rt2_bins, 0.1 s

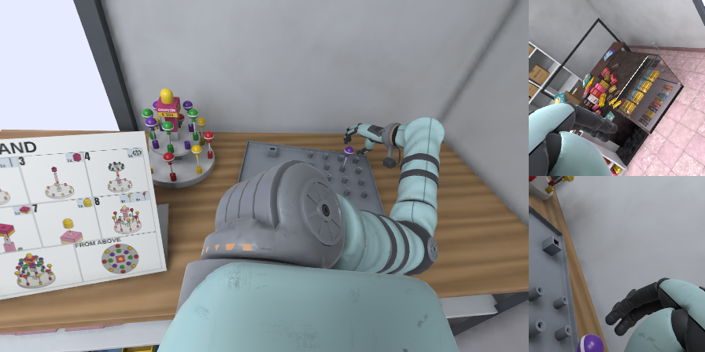R -206 -725 114, 12 -38 -92, 70 -62 35, 34, tips 12 16 104, 20 63 105, 5 62 106. L 414 292 456, 1 0 -100, -100 0 -1, 81, tips 13 10 103, 18 -89 104, 3 -90 105. Base. Head -85 44. Camera 42 -82 563, 1 -72 -69, -99 -9 9

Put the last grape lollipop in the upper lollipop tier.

0 129 128 128 128 128 128 146 128 128 128 128 128 128 128 128 128 128 128 128 128 128 128 0 128 128 128 128 128 128 128 128 128 128 128 128 128 128
